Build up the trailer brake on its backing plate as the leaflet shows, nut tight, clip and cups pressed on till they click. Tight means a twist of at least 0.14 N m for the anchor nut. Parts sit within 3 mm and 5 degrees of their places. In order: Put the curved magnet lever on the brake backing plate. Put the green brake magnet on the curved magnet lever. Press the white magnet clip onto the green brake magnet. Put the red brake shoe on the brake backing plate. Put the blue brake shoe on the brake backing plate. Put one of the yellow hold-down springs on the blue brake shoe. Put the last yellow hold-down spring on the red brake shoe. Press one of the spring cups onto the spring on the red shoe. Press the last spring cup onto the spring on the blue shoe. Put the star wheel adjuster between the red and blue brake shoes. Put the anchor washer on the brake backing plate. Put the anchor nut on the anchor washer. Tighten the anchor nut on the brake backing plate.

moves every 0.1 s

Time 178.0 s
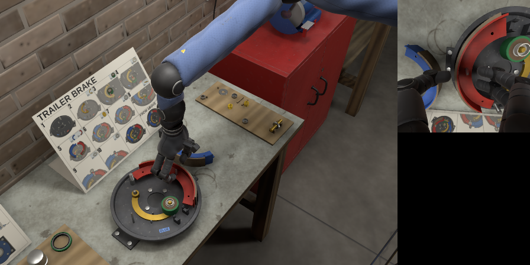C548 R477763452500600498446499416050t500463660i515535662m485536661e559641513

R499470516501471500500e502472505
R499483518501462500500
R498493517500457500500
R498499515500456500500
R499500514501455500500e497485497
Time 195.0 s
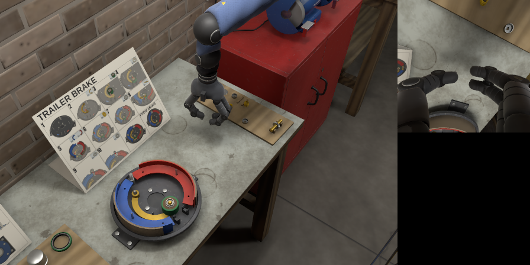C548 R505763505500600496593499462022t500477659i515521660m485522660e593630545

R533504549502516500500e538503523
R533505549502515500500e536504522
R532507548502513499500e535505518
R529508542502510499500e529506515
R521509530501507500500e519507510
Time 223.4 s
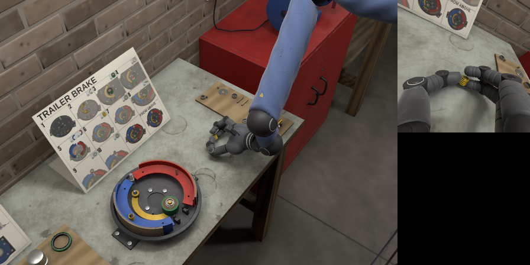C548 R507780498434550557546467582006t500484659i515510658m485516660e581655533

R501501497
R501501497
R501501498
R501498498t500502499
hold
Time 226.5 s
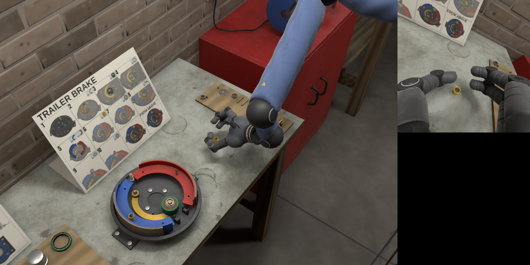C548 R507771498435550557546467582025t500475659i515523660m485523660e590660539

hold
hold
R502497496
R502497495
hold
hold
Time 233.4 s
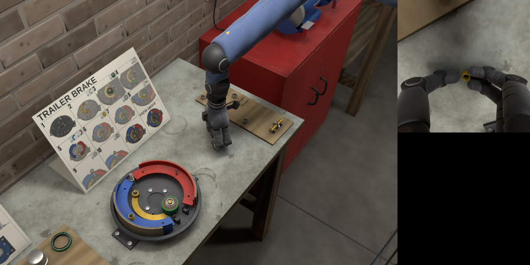C548 R510784497500600501537501407015t500481658i515518660m485518660e591643543

Rt500503500i500495500m500495500
Rt500503500m500495500
Rt500503500i500495500m500495500
Rt500499500i500500501m500499500
Rt500501499i500499499m500499499
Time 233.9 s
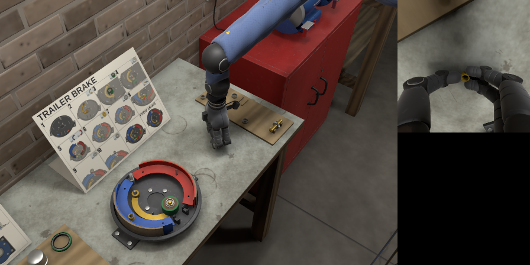C548 R510784497500600501537501407006t500484659i515513660m485512660e591643543

Rt500503497i500498498m500498498
hold
Rt500504498i500497499m500497499
hold
hold
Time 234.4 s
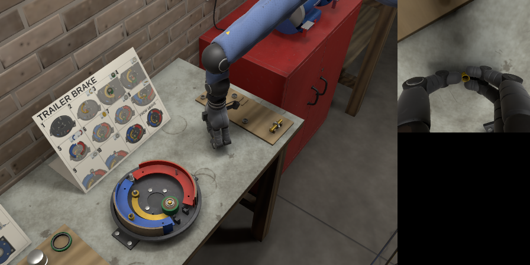C548 R510784497500600501537501407005t500485657i515512660m485512660e591643543

R497485493i500497499
R492471485t500503499m500496498
R482468471500500500500
R473472459e468491477
R469476453e464493472
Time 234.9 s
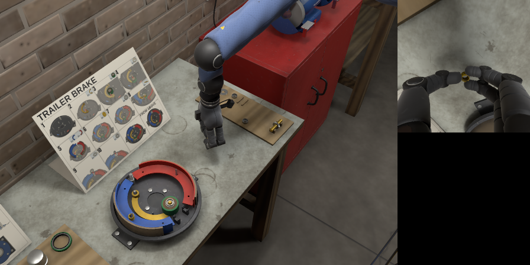C548 R504773488499600500537501407004t500485658i515511660m485512660e584638538

R468477451e463494469
R469479452e464494467
R469479453e466496466
R470481453499500500500e467496465
R472485456e469498465
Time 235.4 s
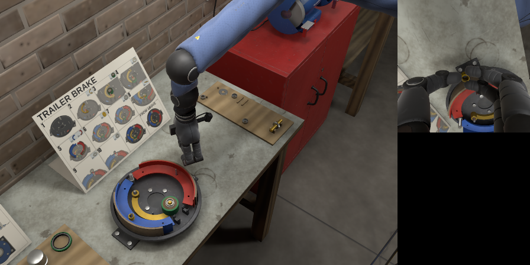C548 R486762462500600500537500407004t500485658i515511660m485512660e565634520

R478492466
R487501478
R494501489
R499499496
hold
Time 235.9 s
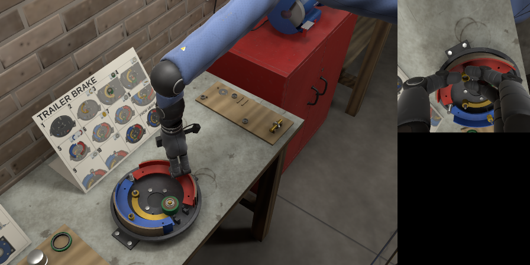C548 R477760449500600500537500407004t500485658i515511660m485512660e557634511

hold
hold
R500500498
R500502499
R500503500
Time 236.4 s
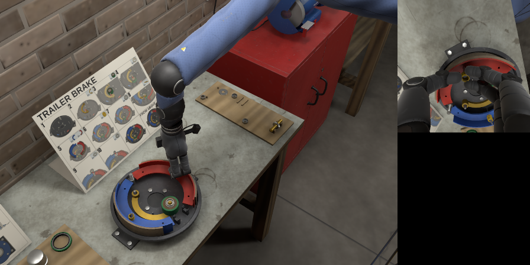C548 R477761449500600500537500407004t500485658i515511660m485512660e557635511

R501504500
R501504499
R501504499
R501503498
R501502498
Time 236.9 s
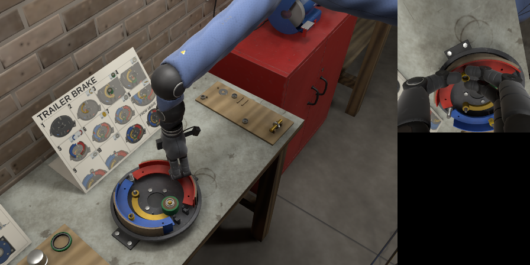C548 R477764450500600500537500407004t500485658i515511660m485512660e557637511

R501502499
R501502499
R501502499
R501501499
R501501499
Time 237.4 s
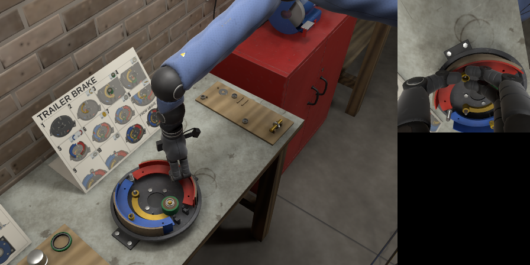C548 R477765450500600500537500407004t500485657i515511660m485512660e557638510

R501498499
hold
hold
hold
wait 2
Rt500501500i500498499m500498499
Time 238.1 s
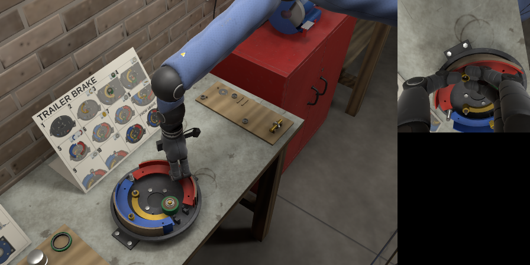C548 R477765450500600500537500407004t500485658i515511660m485512660e557638510

Rt500501500i500499500m500499500
Rt500499500i500501500m500501500
Rt500497500i500503500m500503500
Rt500496500i500504500m500504500
Rt500494501i500507500m500507500
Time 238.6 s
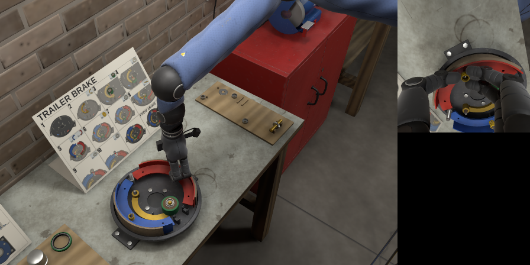C548 R477765450500600500537500407009t500483658i515514660m485514660e557638510

Rt500494501
Rt500494501
Rm500501500
Rt500496502
Rt500496502
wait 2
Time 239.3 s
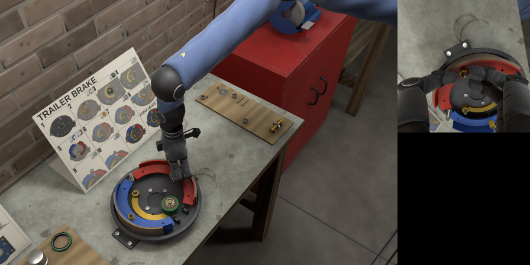C548 R477765449500600500537500407020t500478658i515520660m485520660e557638510

R507490507t500492502i500504500m500504500
R516482517500501500500t500491502
R527486531500504500500t500497501
R537495540500505500500t500503500
R540501544500506500500t500504499e537499539
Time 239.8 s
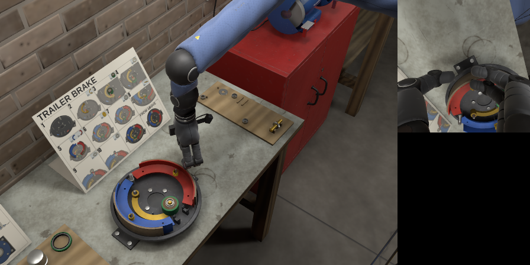C548 R488760463499600500533500406029t500472660i515523660m485523660e568635524

R539503545500507499500t500503499
R539504544500508499500
R539504544500508499500
R540504545500508499500e544501532
R540504544500508500500e544501529
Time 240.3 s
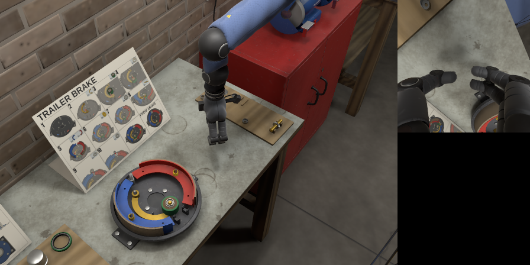C548 R510763488500600500519500402027t500475659i515523660m485523660e592635544

R540504545500508500500e547503528
R539504544500508499500e546502525
R539506543500507499500e545502522
R535506540501505500500e541503518
R526509530501504500500e530504512
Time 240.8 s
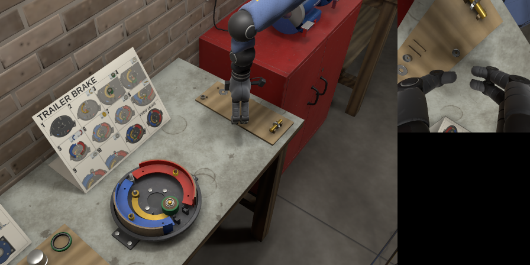C548 R531767513500600500505500400027t500475659i515523660m485523660e618635558

R518512517e517508506
R508507507e506504502
Re500501500
R500498499
hold
